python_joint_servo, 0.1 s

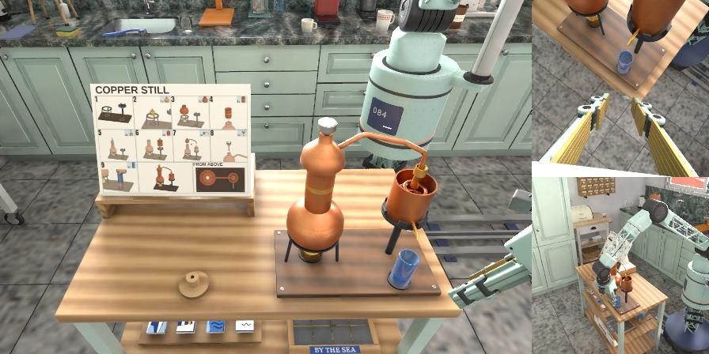R joints -41 52 85 -11 56 -29, 688 500 164, -6 -26 -96, -98 22 0, 51. Torso joints 151. Base. Camera 1178 471 702, -52 -55 -65, -73 69 0
arm.servo_j([-0.715, 0.911, 1.476, -0.193, 0.980, -0.506])
arm.gripper.move(0.051)
torso.move(0.151)
base.move(0.000, 0.000, 0.000)

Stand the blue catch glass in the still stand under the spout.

finish()
